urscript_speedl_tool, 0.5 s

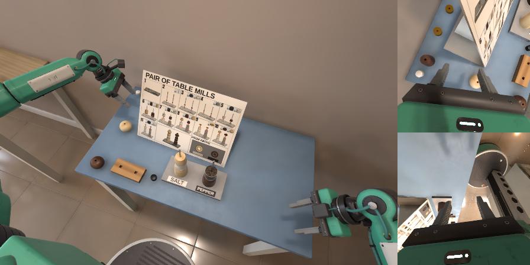R 316 624 110, -50 87 1, -1 0 -100, 60. L -270 668 599, 50 86 -6, -11 -1 -99, 68. Base. Camera 806, 4 84 54, 100 -4 0

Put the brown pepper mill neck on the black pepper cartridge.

speedl(in_tool([0.000, 0.000, 0.000, 0.00, 0.00, 0.00]), a=5) # right
rq_move(117) # right
speedl(in_tool([-0.026, -0.196, 0.110, 0.22, 0.00, -0.39]), a=5) # left
rq_move(98) # left
set_base([0.000, 0.000, 0.000])
